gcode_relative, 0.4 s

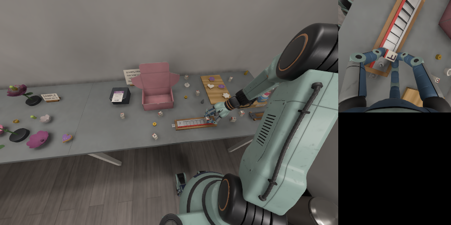R 392 -85 58, 9 50 -86, 99 3 13, 18, tips 0 -32 147, 7 6 147, -7 5 147. Base. Head -6 57. Camera 42 203 700, 54 -5 -84, -10 -100 0

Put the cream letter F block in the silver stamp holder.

G91 G1 X0.1 Y0.1 Z-4.5 A0.2 B0.1 C0.0 S2.5
